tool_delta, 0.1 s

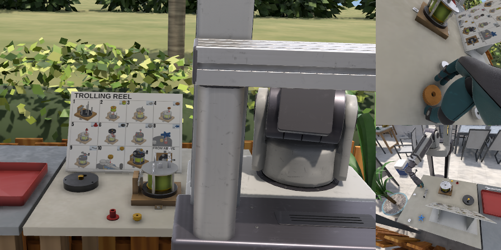R 233 599 1283, 1 100 0, -95 1 32, 54, tips 15 13 122, 23 82 123, 6 82 123, -8 32 79, -18 32 70. Base. Camera 621, 1 29 96, 100 -3 0

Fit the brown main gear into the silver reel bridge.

R501500511500500500499t500500500i500500500r500500500l500500500 B500500500
